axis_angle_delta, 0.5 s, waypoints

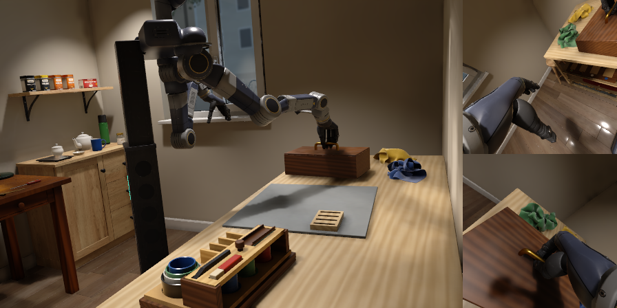R 682 -19 126, -1 0 -100, 77 64 0, 0, tips 16 40 123, 21 50 125, 5 45 123, -12 47 121, -28 55 109. L 307 335 264, 0 0 -100, -97 -25 0, 96, tips 15 12 123, 21 -106 124, 4 -106 125, -13 -107 122, -28 -104 102. Base. Camera -220 -1501 432, 29 94 -18, 95 -31 -9

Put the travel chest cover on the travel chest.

right position: -2.8 -2.8 5.5; rotation: -0.04 -0.14 -0.99 2.9; thumb: 0.3 3.1 -1.6; index: -0.2 -2.0 -1.0; middle: 0.0 -0.4 -0.3; ring: 0.0 -0.3 -0.2; little: 0.0 -0.1 -0.1
left position: -0.1 0.0 0.0; rotation: 0.73 -0.69 0.06 0.1
base: 0.0 0.0 0.0
